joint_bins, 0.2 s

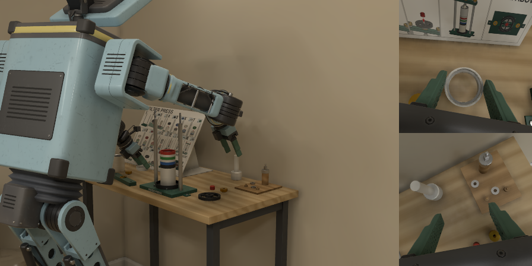R joints 83 32 -75 78 45 -80 -106, 635 -260 145, 39 -20 -90, -47 -88 0, 72. L joints 87 36 -105 89 -144 37 59, 579 150 52, 55 -26 -79, -42 -91 0, 59. Torso joints 471. Base. Camera -1219 -1277 570, 83 53 -16, 54 -84 0

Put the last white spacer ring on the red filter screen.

128 128 128 127 128 128 128 167 130 133 132 158 118 152 143 113 128 128 128 128
